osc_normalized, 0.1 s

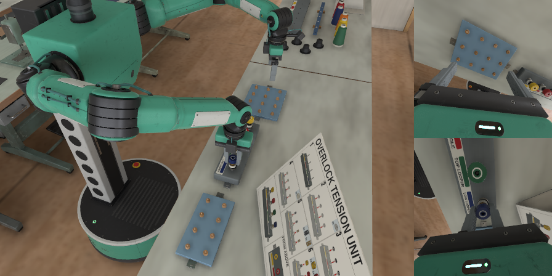R 612 -97 78, 0 -1 -100, 100 8 0, 28. L 627 346 169, 0 0 -100, 27 -96 0, 110. Base. Camera 799 -752 848, -28 66 -70, 93 37 -2

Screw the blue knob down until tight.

[-0.002, 0.000, 0.000, -0.012, -0.003, -0.064, 0.22, 0.000, 0.000, 0.000, 0.000, 0.000, 0.000, -0.99, 0.000, 0.000, 0.000]
